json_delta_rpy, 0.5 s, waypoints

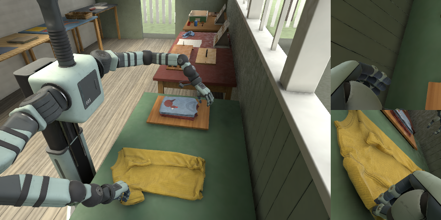R 330 -262 851, 4 6 -100, 37 93 7, 0, tips 13 33 104, 18 41 105, 3 38 105, -11 38 102. L 612 325 963, 18 0 -98, -80 58 -15, 44, tips 13 -11 104, 18 -68 105, 3 -68 105, -10 -68 102. Base. Camera 621 -679 1610, -19 80 -58, 98 22 -2

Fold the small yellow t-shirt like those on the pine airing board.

{"right": {"position": {"x": -1.9, "y": -1.2, "z": 4.7}, "rotation": {"roll": -0.9, "pitch": 0.6, "yaw": 0.7}, "grip": 0.01, "thumb": {"thumb_x": 5.2, "thumb_y": 35.1, "thumb_z": -21.9}, "index": {"index_x": -3.2, "index_y": -21.9, "index_z": -12.0}, "middle": {"middle_x": 2.2, "middle_y": -10.6, "middle_z": -7.3}}, "left": {"position": {"x": 0.1, "y": 0.0, "z": -0.1}, "grip": 0.55, "thumb": {"thumb_x": 0.1, "thumb_y": 0.8, "thumb_z": 0.0}, "index": {"index_x": 0.0, "index_y": -0.2, "index_z": 0.0}, "middle": {"middle_x": 0.0, "middle_y": -0.1, "middle_z": 0.0}, "ring": {"ring_x": 0.0, "ring_y": -0.2, "ring_z": 0.0}}, "base": {"forward": -0.3, "left": 0.1, "turn_left": 0.0}}
